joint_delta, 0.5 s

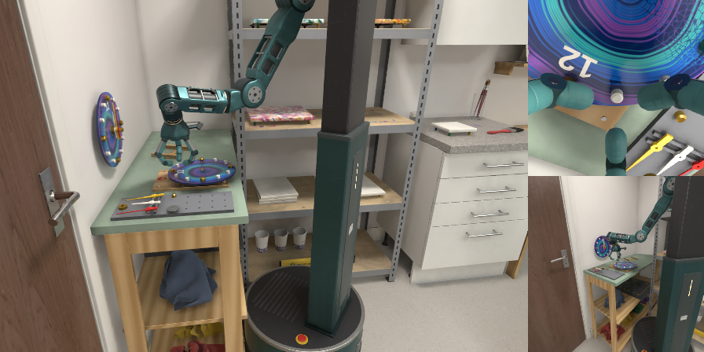R joints -60 25 74 -39 -110 -79, 342 329 939, -1 0 -100, -63 77 1, 39, tips 0 -28 137, 24 14 136, -24 14 136. Torso joints 826. Base. Camera -448 1109 1330, 47 -80 -38, -86 -50 0

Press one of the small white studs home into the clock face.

R522366687478511403564t500466515i531518516m470517516 B500500500
